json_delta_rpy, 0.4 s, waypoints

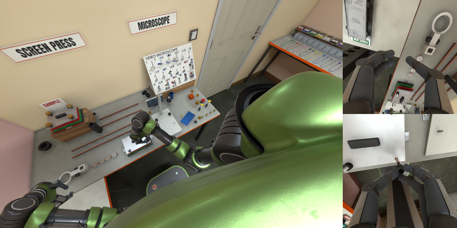R 393 -1 129, -10 -17 -98, 1 -99 17, 3, tips 0 -12 145, 12 15 147, -12 2 144. L 318 441 187, -1 0 -100, 98 21 -1, 24, tips 0 21 145, 12 -20 146, -12 -20 146. Base. Camera 92 -32 879, 46 -26 -85, -49 -87 0

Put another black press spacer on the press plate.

{"right": {"position": {"x": 3.8, "y": -0.9, "z": -5.2}, "rotation": {"roll": 0.9, "pitch": 0.7, "yaw": 0.0}, "grip": 0.00, "thumb": {"thumb_x": 0.0, "thumb_y": 6.2, "thumb_z": -2.6}, "index": {"index_x": 0.0, "index_y": -11.1, "index_z": -4.4}, "middle": {"middle_x": 0.0, "middle_y": 1.1, "middle_z": 0.2}}, "left": {"position": {"x": 0.0, "y": -0.9, "z": 0.4}, "rotation": {"roll": 0.5, "pitch": -0.2, "yaw": -0.5}, "thumb": {"thumb_x": 0.0, "thumb_y": -0.1, "thumb_z": 0.0}, "index": {"index_x": 0.0, "index_y": -0.2, "index_z": 0.0}, "middle": {"middle_x": 0.0, "middle_y": 0.3, "middle_z": 0.2}}, "base": {"forward": -0.3, "left": 0.1, "turn_left": 0.0}}
